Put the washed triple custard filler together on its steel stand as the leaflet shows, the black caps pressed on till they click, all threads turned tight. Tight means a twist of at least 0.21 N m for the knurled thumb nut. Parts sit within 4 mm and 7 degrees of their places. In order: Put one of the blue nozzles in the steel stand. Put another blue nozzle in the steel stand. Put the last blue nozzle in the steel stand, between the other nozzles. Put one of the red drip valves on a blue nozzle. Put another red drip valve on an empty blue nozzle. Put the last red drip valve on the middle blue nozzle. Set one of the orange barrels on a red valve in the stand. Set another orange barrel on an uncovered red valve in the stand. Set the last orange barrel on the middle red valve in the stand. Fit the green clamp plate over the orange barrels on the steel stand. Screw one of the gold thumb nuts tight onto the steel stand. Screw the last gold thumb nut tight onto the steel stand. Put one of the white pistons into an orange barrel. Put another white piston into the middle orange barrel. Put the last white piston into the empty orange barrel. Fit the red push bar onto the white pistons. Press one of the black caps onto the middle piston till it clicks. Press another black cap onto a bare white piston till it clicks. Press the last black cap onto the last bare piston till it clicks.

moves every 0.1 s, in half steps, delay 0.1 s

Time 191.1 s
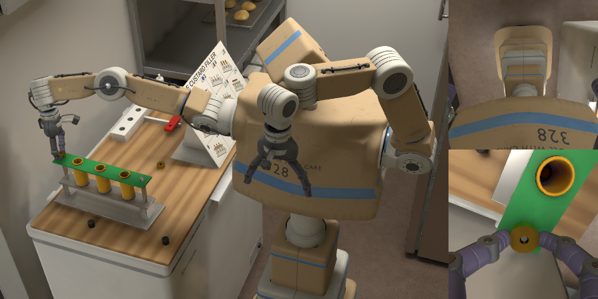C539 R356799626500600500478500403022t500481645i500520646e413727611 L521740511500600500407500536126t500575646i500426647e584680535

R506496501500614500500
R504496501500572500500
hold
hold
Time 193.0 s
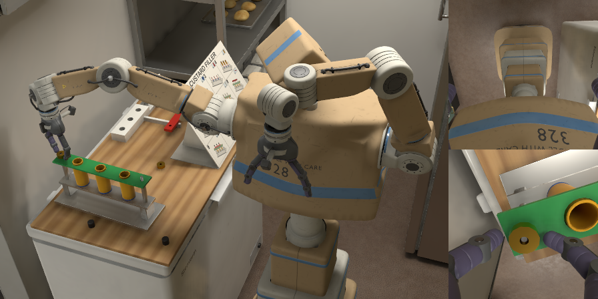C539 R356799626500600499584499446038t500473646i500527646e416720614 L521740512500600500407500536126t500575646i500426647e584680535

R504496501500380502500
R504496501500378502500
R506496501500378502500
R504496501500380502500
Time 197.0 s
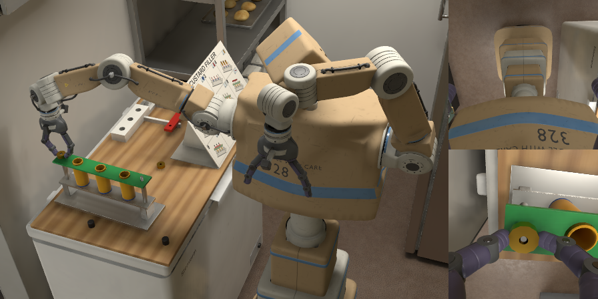C539 R356799625499600499583500445022t500481646i500519646e416720614 L521740512500600500407500536126t500575646i500426647e584680535

R505496503500622498500
R505496503500624500500
R505496503500624500500
R506496501500622500500
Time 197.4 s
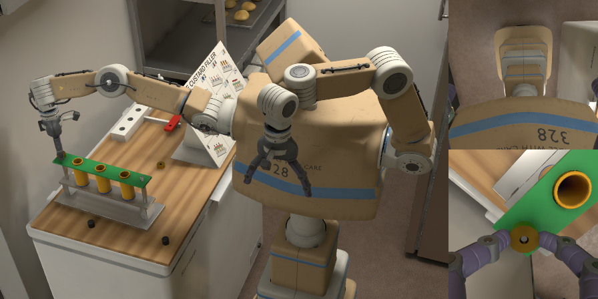C539 R356799626500600500511500401022t500481645i500520646e414726612 L521740511500600500407500536126t500575646i500426647e584680535

R506496501500624500500
R506496501500614500500
R506496501500572500500
hold
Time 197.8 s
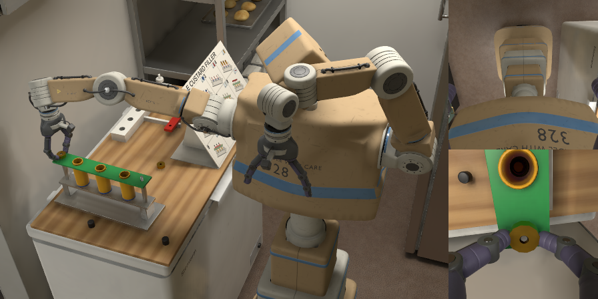C539 R356799626500600500434500425022t500481646i500520646e412730609 L521740512500600500407500536126t500575646i500426647e584680535

Rt500511496i500482494
Rt500506498i500488497
R506496501500500500500t500504499i500493498
Rt500501499i500497499
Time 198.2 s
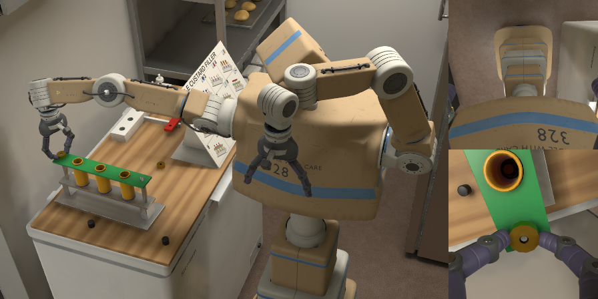C539 R356799626500600500430500428023t500480646i500520646e412730609 L521740512500600500407500536126t500575646i500426647e584680535

Rt500499500i500501500
Rt500498500i500503500
R506496501500490500500t500496500i500505500
R506498501500450500500t500493500i500506500
R506498501500406502500t500495500i500504500
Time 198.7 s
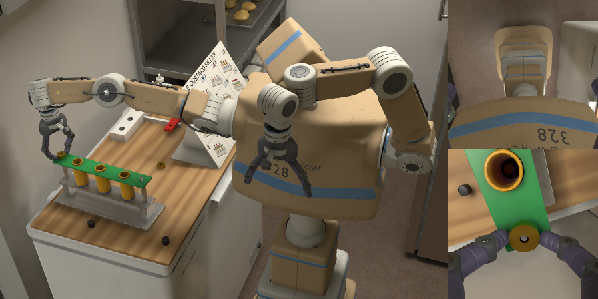C539 R356799626500600500435500424031t500477646i500524646e412730609 L521740512500600500407500536126t500575646i500426647e584680535

R506496499500384502500
R506494499500378500500
R506496501500378500500
R506498501500380500500
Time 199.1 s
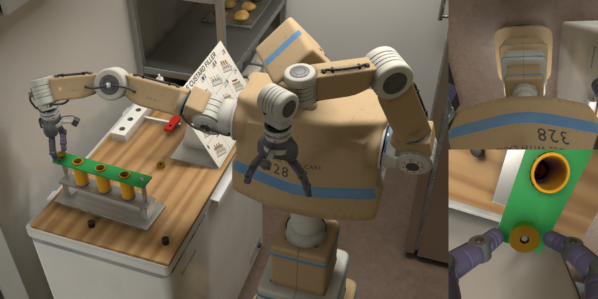C539 R356799626500600500512500401038t500473646i500527647e414725612 L521740512500600500407500536126t500575646i500426647e584680535

R504498501500380502500
R504496501500378502500
R506496501500378502500
R506496501500380502500
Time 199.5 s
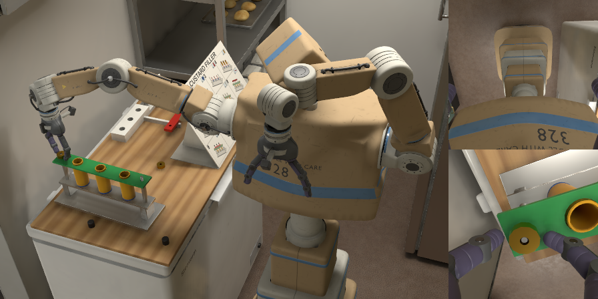C539 R356799626500600499584500446038t500473646i500527647e417720614 L521740512500600500407500536126t500575646i500426647e584680535

R504496501500378502500
R504494501500378502500
R504496501500380502500
R504496501500378502500
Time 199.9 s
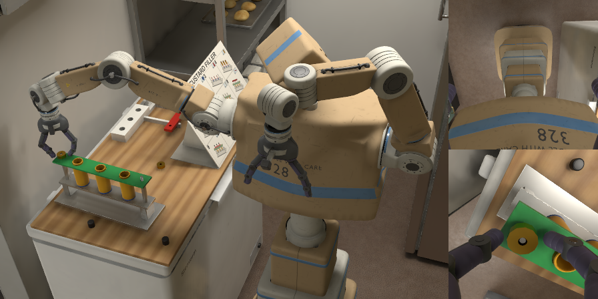C539 R356799626500600499595500530038t500473646i500527647e418716614 L521740511500600500407500536126t500575646i500426647e584680535

R504496501500376502500
R504496501500378502500
R504496501500380502500
R504498501500378502500
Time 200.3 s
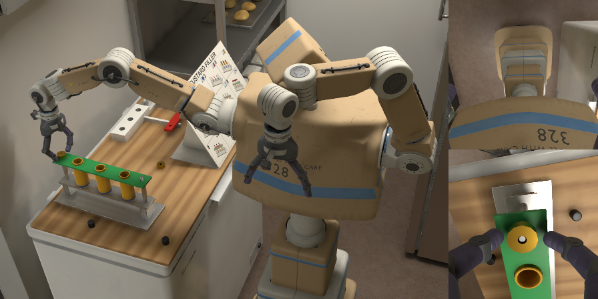C539 R356799626500600500536500593038t500473646i500527647e419714612 L521740512500600500407500536126t500575646i500426647e584680535

R502496500500380502500
R502496500500378502500
R504496501500376500500
R504498501500380500500
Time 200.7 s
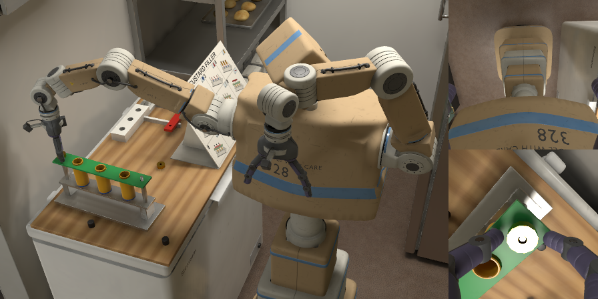C539 R356799626500600500451500587038t500473646i500527647e418715610 L521740512500600500407500536126t500575646i500426647e584680535

R504496501498380500500
R504496501498386500500
R506498501498424500500
R506498501
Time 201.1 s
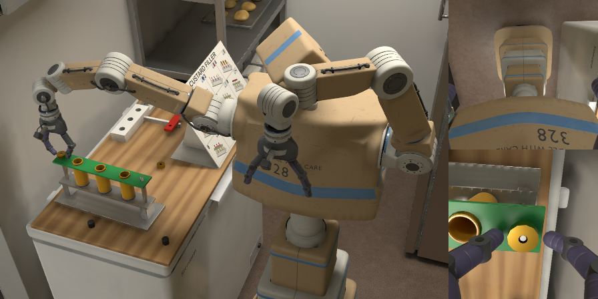C539 R356799626500600500403500523038t500473646i500527647e416718610 L521740512500600500407500536126t500575646i500426647e584680535

hold
hold
Rt500505500i500495500
hold
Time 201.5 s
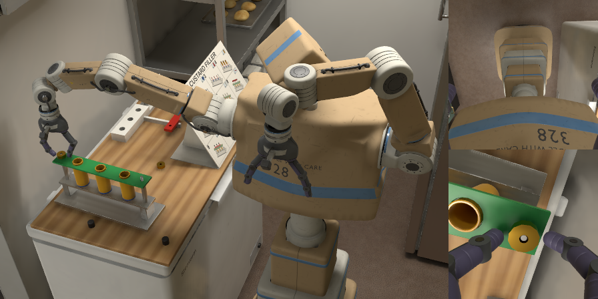C539 R356799626500600499402500518036t500474646i500527647e416719611 L521740511500600500407500536126t500575646i500426647e584680535

R502496500t500505500i500495500
R502496500500508500500t500505500i500495500
R504496501500550500500t500501500i500495500
R504496501500594500500t500499500i500498500
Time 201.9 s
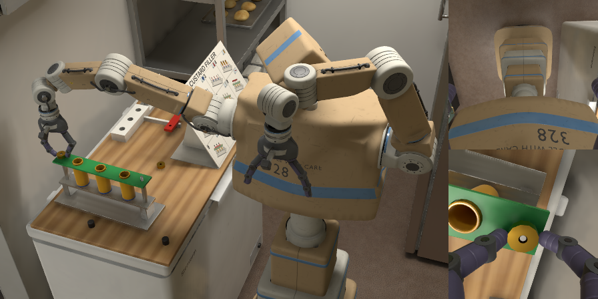C539 R356799626500600499405501532027t500478646i500521647e416718611 L521740512500600500407500536126t500575646i500426647e584680535

R504498499500616500500t500506498i500492498
R504498501502622500500t500513495i500485494
R504496501502620500500t500516494i500478491
R504496501500622500500
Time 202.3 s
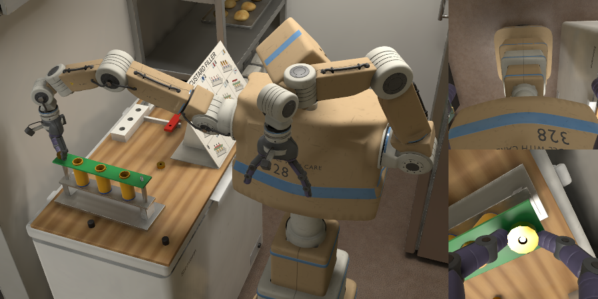C539 R356799626500600500462501592023t500480645i500519646e418715611 L521740511500600500407500536126t500575646i500426647e584680535

R504496501500622500500t500515494i500479491
R503494503502622500500
R504494501502622500500t500515495
R504494501502622500500
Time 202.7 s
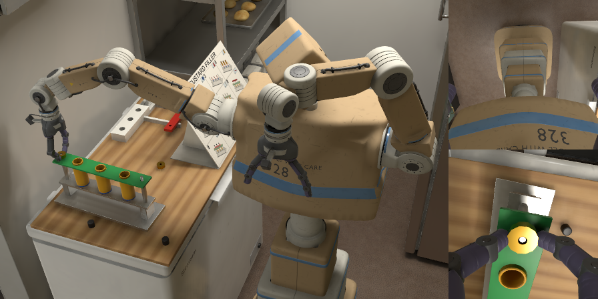C539 R356799625500600500548500588022t500480645i500519646e419714612 L521740511500600500407500536126t500575646i500426647e584680535

R503496503500622500500
R503496503500622500500
R503494503500624500500
R503496503502622500500e487528501
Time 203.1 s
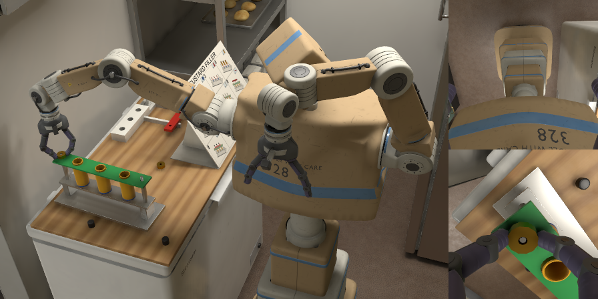C539 R356799625500600499598500520022t500480646i500519646e418716614 L521740511500600500407500536126t500575646i500426647e584680535

R503496503500624500500
R505496503500622498500
R505496503500622498500
R505496503500624498500
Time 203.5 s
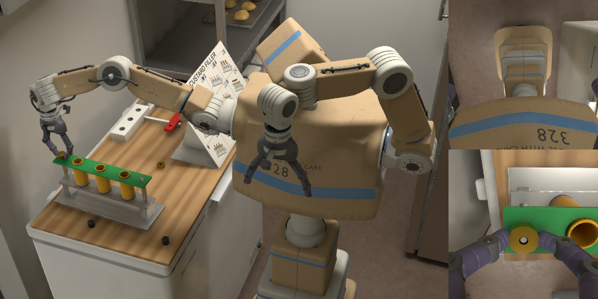C539 R356799625500600500577500436022t500481646i500519646e416721614 L521740512500600500407500536126t500575646i500426647e584680535

R505496503500622500500
R505496503500622500500
R505496503500622500500
R505496503500624500500
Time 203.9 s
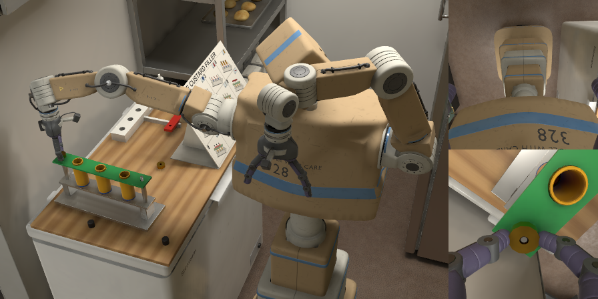C539 R356799626500600500499500400022t500481646i500520646e414727612 L521740512500600500407500536126t500575646i500426647e584680535

R506496501500622500500
R506496501500616500500
R506496501500572500500
R506496501500528500500
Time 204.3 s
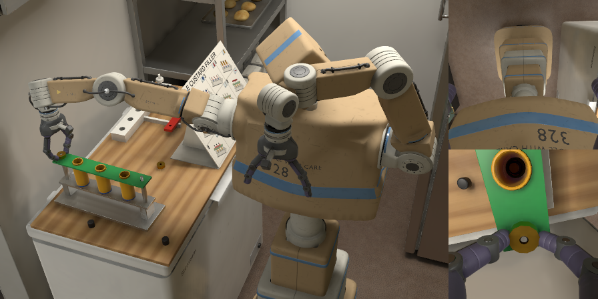C539 R356800626500600500432500427022t500481646i500520646e412730609 L521740512500600500407500536126t500575646i500426647e584680535

Rt500511496i500481493
Rt500507498i500487496
Rt500505498i500490497
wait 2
R507494504
hold
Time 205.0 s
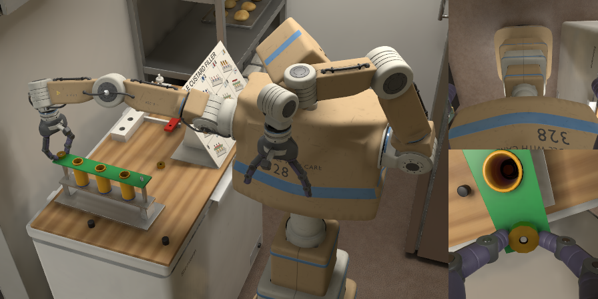C539 R356799626500600500430500428023t500480646i500520646e412730609 L521740511500600500407500536126t500575646i500426647e584680535

Rt500507498i500488496
Rt500508497i500485495
Rt500510497i500483494
Rt500505498i500491497
Rt500499500i500500501
Rt500497500i500502500
R506496501t500495500i500504500
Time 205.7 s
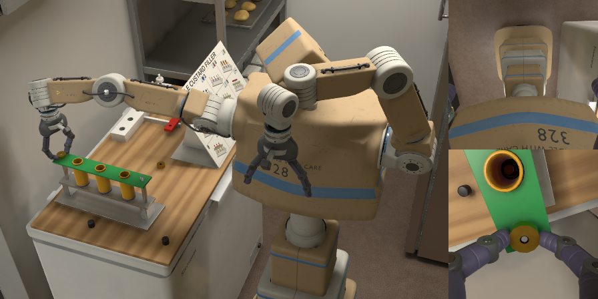C539 R356799626500600500430500428025t500480646i500522647e412730609 L521740511500600500407500536126t500575646i500426647e584680535

R506498501500474500500t500494500i500505499
R506498499500432500500t500495500i500505499
R506496499500398500500i500503499
R506496499500386502500i500501500
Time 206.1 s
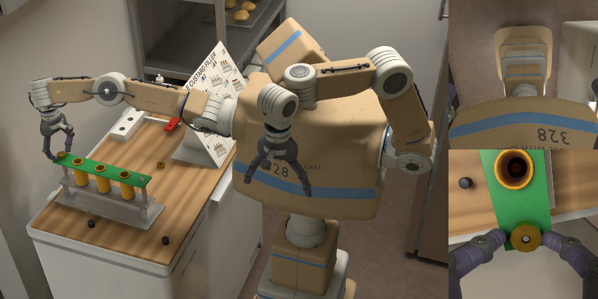C539 R356799626500600500455500411037t500474646i500527646e413728610 L521740512500600500407500536126t500575646i500426647e584680535

R506496501500384502500
R506496501500386500500
R504496501500384500500
R504496499500384500500
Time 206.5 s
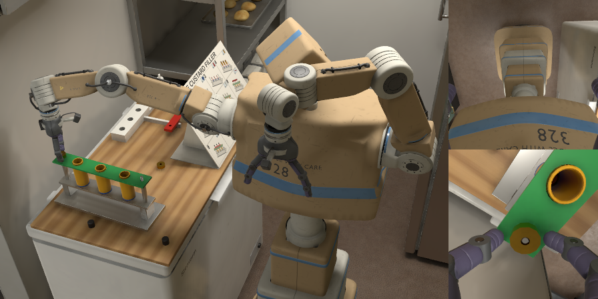C539 R356799626500600500536500407038t500473646i500527647e415723613 L521740512500600500407500536126t500575646i500426647e584680535

R506496501500384502500
R506496501500386502500
R504496501500386502500
R504496501500386502500
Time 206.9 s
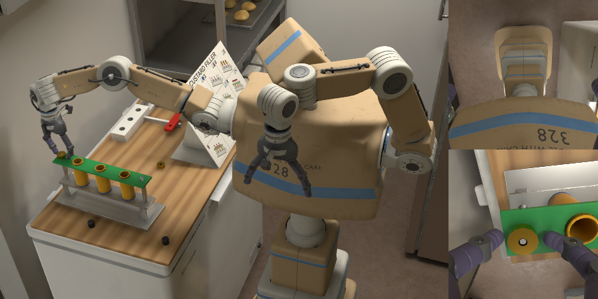C539 R356799626500600500594500465038t500473646i500527647e417718614 L521740512500600500407500536126t500575646i500426647e584680535

R504496501500386502500
R504496501500386500500
R504496501500386500500
R504496501500386502500
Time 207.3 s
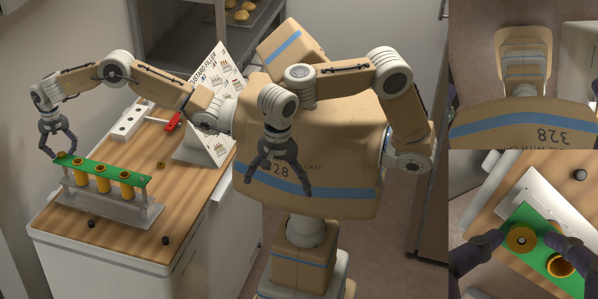C539 R356799626501600500589499546038t500473646i500527647e418715613 L521740512500600500407500536126t500575646i500426647e584680535

R504496501500388502500
R503496503500388502500
R503498503500412500500
R504496501500454500500
